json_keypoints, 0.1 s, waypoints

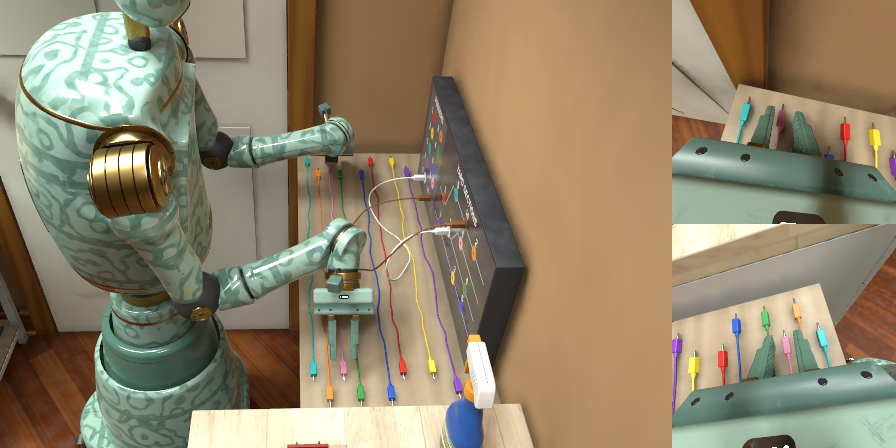R 399 -295 47, -5 -70 -71, -100 7 -1, 27. L 443 361 46, 4 71 -70, 100 -7 -1, 27. Base. Camera 257 -1037 1026, 11 74 -66, 99 -12 4
{"right": {"points": [404.8, -211.0, 132.9, 422.6, -296.4, 47.3, 375.9, -293.0, 46.9]}, "left": {"points": [437.5, 275.3, 130.2, 466.2, 359.2, 45.9, 419.5, 362.4, 46.2]}, "base": [0.0, 0.0, 0.000]}

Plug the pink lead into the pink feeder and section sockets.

{"right": {"points": [404.6, -211.0, 132.9, 422.0, -296.4, 47.3, 376.2, -293.0, 46.9]}, "left": {"points": [437.3, 275.4, 130.6, 466.2, 359.2, 46.4, 419.5, 362.6, 46.8]}, "base": [-0.1, -0.2, 0.000]}
